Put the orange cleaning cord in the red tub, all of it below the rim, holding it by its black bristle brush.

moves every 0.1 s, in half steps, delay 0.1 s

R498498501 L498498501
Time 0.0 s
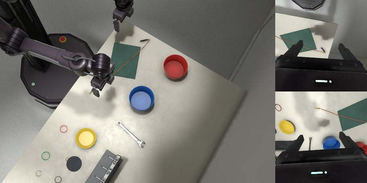C573 R477812356500600500547500588110e392769385 L496826440500600500547500588110e421771490

R498494495498502496500 L502498499500498500500
R495488483496504491500 L510500498500494500488
R489478465495510483500 L525502491500486500500
R486468447491514475500 L538504488500478500475
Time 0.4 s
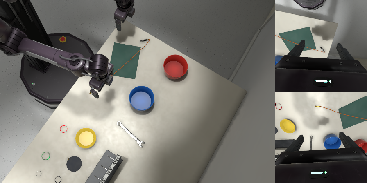C573 R476811353505600498549499587110e390769384 L498827439500600500544500590098e422771489

R480458430488518468500 L550512485499470498500
R473448418483522462500 L557522482499466498462
R463442411480526459500 L559530481500464500500
R458438409477526458500 L556538482500462500475
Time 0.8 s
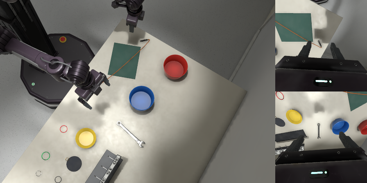C573 R471801337529594485561494579110e380771386 L510831435500600500522500598051e431771484

R453438412479526466500 L548546486499462498500
R450442419485526480500 L541552489499462498500
R450448430492524491500 L532556493499466498500
R452456440497520497500 L522554495499472498500
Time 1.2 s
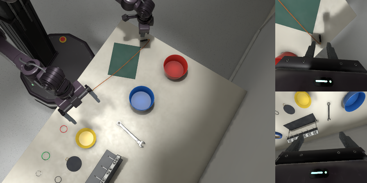C573 R461788318543583465574489566110e369771389 L521842432500600500492500600034e442769476

R459466457500516500500 L510542498499482498500
R471476473500510500500 L503528501
R483486486498506501500 L499514503
hold
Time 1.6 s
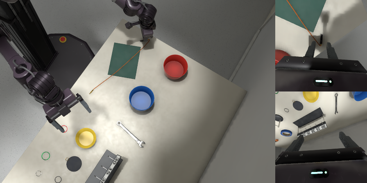C573 R453781309540583461580489559110e373771390 L523850431500600500481500598034e447767472

R496498502
hold
hold
hold
hold
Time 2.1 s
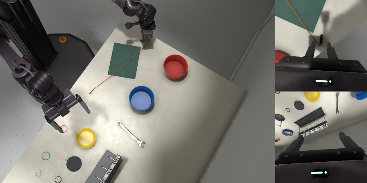C573 R453781309539583460581489558110e372771389 L523851431500600500482500598034e447767472

R497498503 L497498503
hold
hold
hold
L498508501500498500485
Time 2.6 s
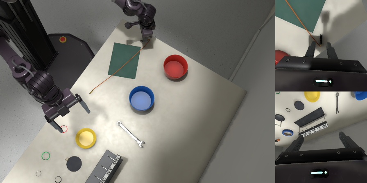C573 R453781309539583460581489558110e372771389 L523850432500600500482500598034e446767472

L496522500
L496536500500496500500
L496544500
L497536499500498500500
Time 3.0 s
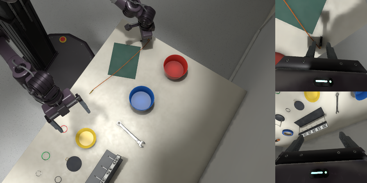C573 R453781309539583460581489558110e372771389 L523856431500600500480500598024e448767471

L496524502
L498510501
hold
hold
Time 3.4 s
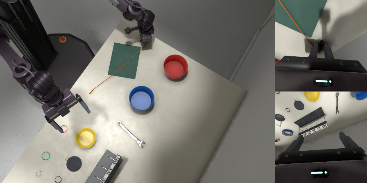C573 R453781309539583460581489558110e372771389 L522862431500600500479500598019e451765469

L497498503500500500481
L499500503
hold
hold
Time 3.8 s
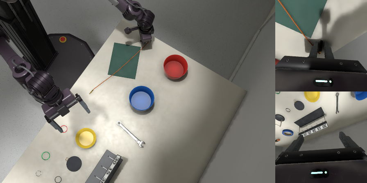C573 R453781309539583460581489558110e372771389 L522862431500600500479500598019e451765469

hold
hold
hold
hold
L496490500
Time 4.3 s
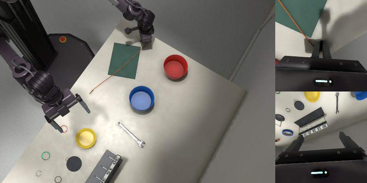C573 R453781309539583460581489558110e372771389 L523862431500600500479500598009e451765469

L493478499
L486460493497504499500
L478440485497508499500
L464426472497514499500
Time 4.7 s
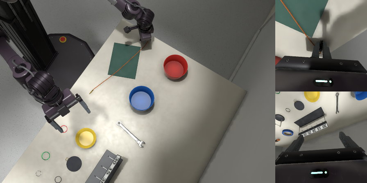C573 R453781309539583460581490558110e372771389 L521857430500600499480501598009e447767470

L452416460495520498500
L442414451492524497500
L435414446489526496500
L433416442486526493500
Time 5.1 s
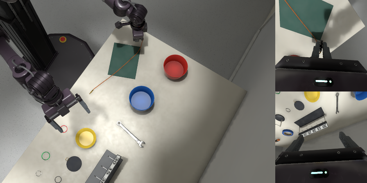C573 R453781309539583460581489558110e372771389 L511839422502600495494505600009e436770475

L430418439484526494500
L429422437483526492500
L429424437483526490500
L428422435482526488500
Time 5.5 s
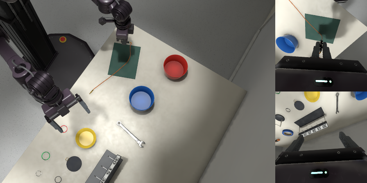C573 R453781309539583460581489558110e372771389 L496821408506598483514516598009e426771478

L429422433481526486500
L430424435481526486500
L430424435480526485500
L431422432479526483500
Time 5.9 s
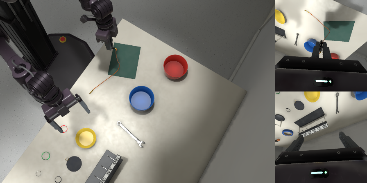C573 R453781309539583460581489558110e372771389 L480804393511594468535526590009e421771482

L432420434477526482500
L434418435476524480500
L434416435477522477500
L441414439477522477500
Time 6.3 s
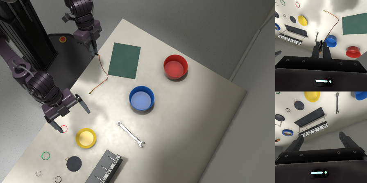C573 R453781309539583460581489558110e372771389 L465787378516585450556533576009e426771485

L449414444477522477500
L458422455480518480500
L469436470484512483500
L479454483489508490500
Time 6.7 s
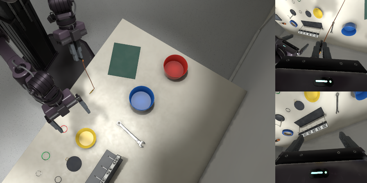C573 R453781309539583460581489558110e372771389 L454769365521573435572533561009e442770481

L489470494493506494500
L496484500
L498494501497500499500
hold
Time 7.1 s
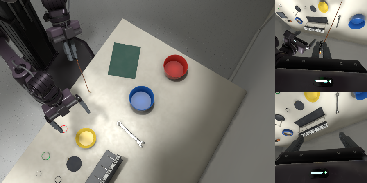C573 R453781309539583460581489558110e372771389 L451761362522568430577532555009e447768479

R499498503
hold
hold
hold
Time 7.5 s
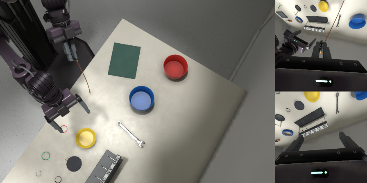C573 R453781309539583460581489558110e372771389 L451761362522567429577533555009e448768479

hold
hold
hold
hold
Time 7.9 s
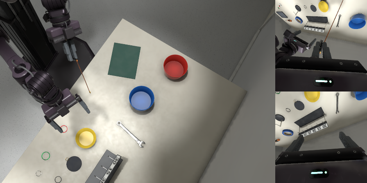C573 R453781309539583460581489558110e372771389 L451761362522567429577533555009e448768479

hold
hold
hold
hold
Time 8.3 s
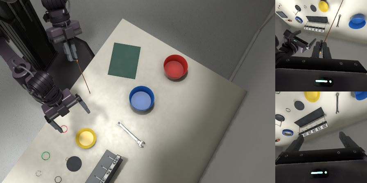C573 R453781309539583460581489558110e372771389 L451762362522567429577533555009e448768479

hold
hold
hold
hold
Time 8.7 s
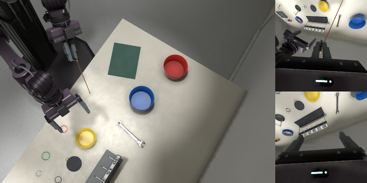C573 R453781309539583460581489558110e372771389 L451761362522567429577533555009e448768479

hold
hold
hold
hold
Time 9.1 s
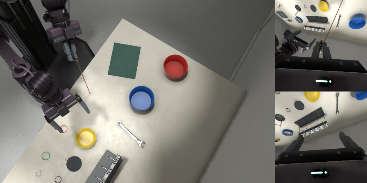C573 R453781309539583460581489558110e372771389 L451762362522567429577533555009e448768479

hold
L500496504
L499482503
L499462503500498500500
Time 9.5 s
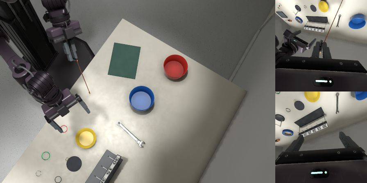C573 R453781309539583460581489558110e372771389 L451761362522567429577533555009e448768479

L504434505500494500500
L511414506499490503500
L523408507497488503500
L531414511497484503500
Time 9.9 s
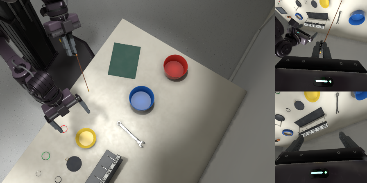C573 R453781309539583460581489558110e372771389 L453748363525567430574533558009e451766471

L541426515497480503500
L555438515498478505500
L567452519496474506500
L579466522493470505500
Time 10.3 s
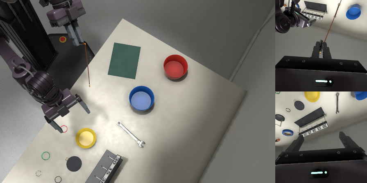C573 R453781309539583460581489558110e372771389 L462732365532567433564537568009e457760461

L594478526493468505500
L606486528492466508500
L614494531492464506500
L621498532492464506500
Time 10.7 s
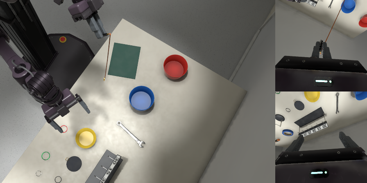C573 R453781309539583460581489558110e372771389 L483726369544566439543544579009e464757462

L623502532492464506500
L620508530491464504500
L618520531491464504500
L616532530491466504500
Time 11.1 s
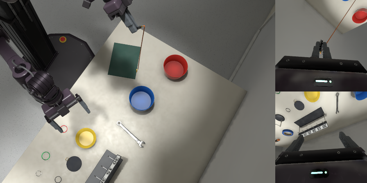C573 R453781309539583460581489558110e372771389 L510727375557565449518550584009e470755466

L610548528492468501500
L606562528492470501500
L604576529492470501500
L601584526492472501500
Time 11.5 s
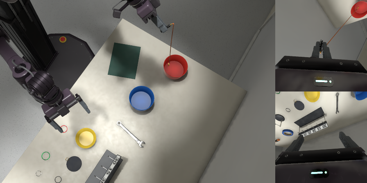C573 R453781309539583460581489558110e372771389 L536737381566564461496556583009e471755470

L591592524494478501500
L572596521495484502500e479512492
L531590511497490512500e479510487
L494584501498494520500
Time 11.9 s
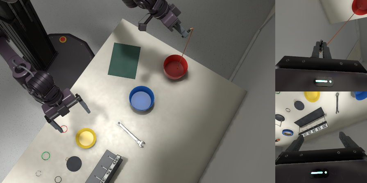C573 R453781309539583460581489558110e372771389 L557757386571563470480560578009e468757469

L478572494499496522500
L478564494501498522500
L486556497501498522500
L495556502500498520500
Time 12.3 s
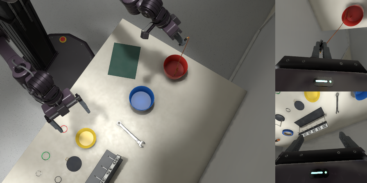C573 R453781309539583460581489558110e372771390 L555774386561574472468556576009e463759465

L500556504500498520500
L504554505502498519500
L513552505502498519500
L524552509500496520500
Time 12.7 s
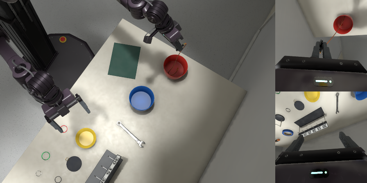C573 R453781309539583460581489558110e372771389 L555787386549583474458549576009e461758459

L532548512501496517500
L534542513500498515500
L526532510500498511500
L512520508501498506500
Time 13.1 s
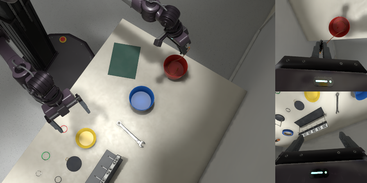C573 R453781309539583460581489558110e372771389 L562798387538589475450542575009e466751453

L502508505500500504500
L497502503
hold
hold
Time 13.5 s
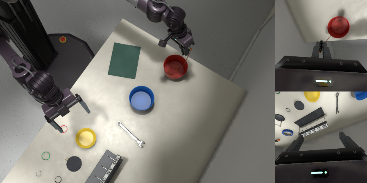C573 R453781309539583460581489558110e372771390 L564802388534591475448540575009e469748452

hold
hold
hold
L497498499
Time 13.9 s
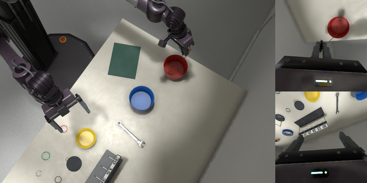C573 R453781309539583460581489558110e372771390 L564802388534591475448540575009e469748452

L495498493
L493498490
L494498492
L496498495
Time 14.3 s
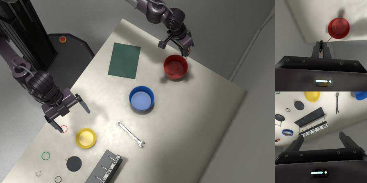C573 R453781309539583460581489558110e372771390 L563802386535591476448540575009e469748451

hold
hold
hold
hold
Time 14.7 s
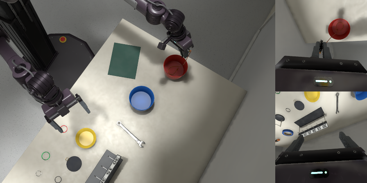C573 R453781309539583460581489558110e372771390 L563802385535591476448540575009e469747450

hold
L497498503
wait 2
L497496503
R499500503 L497500503
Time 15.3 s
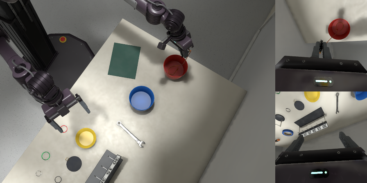C573 R453781309539583460581489558110e372771390 L563802385535591475448540575009e469748450

R499508503e505510498 L497508503e506504499
R499518503e507522497 L497518503e506514499
R499526503e505532496 L497528503e505524498
R498536501e502538495 L499536503e505530498
